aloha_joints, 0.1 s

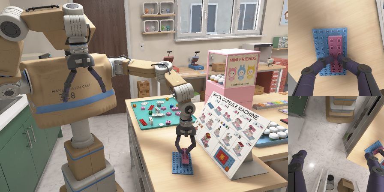R joints 148 -8 -113 72 -84 63 71, 342 -55 419, 0 0 -100, 0 100 0, 126, tips 0 -74 146, 0 74 147. L joints 90 26 -112 54 -71 12 -16, 491 339 62, 0 0 -100, 72 69 0, 6, tips 0 10 146, 0 -13 147. Torso joints 543. Base. Camera 1003 -282 629, -76 57 -33, 61 79 -4
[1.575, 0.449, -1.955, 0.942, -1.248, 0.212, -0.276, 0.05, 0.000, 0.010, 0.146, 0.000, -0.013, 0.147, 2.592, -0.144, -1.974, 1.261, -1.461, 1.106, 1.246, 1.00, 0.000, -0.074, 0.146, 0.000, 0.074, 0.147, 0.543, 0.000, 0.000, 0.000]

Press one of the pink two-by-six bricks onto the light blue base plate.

[1.575, 0.452, -1.952, 0.949, -1.248, 0.208, -0.272, 0.00, 0.000, 0.003, 0.143, 0.000, -0.001, 0.142, 2.592, -0.144, -1.973, 1.261, -1.461, 1.106, 1.246, 1.00, 0.000, -0.074, 0.146, 0.000, 0.074, 0.147, 0.543, 0.000, 0.000, 0.000]
